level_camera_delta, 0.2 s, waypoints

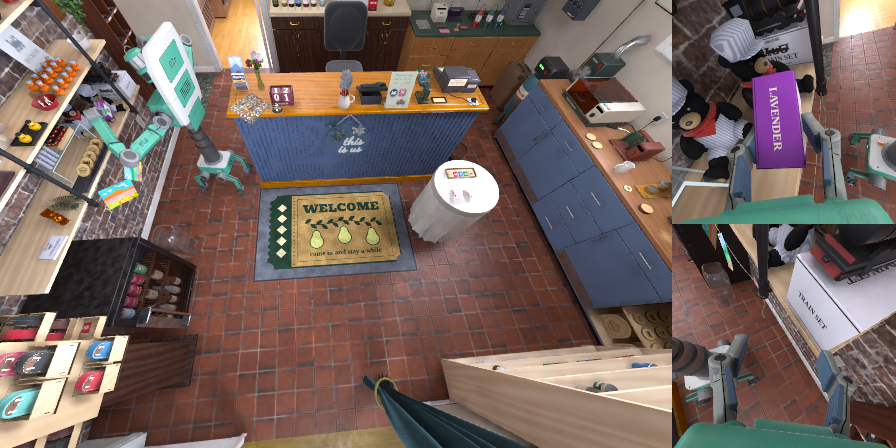R -1606 1230 1973, -41 67 -62, -83 1 56, 81. L -1662 1206 1461, -46 48 75, 88 16 44, 43. Base. Camera 1932, 3 90 43, 100 -3 0

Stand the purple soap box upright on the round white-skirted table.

R499498494500500501500 L499500494501500500494 B488541509
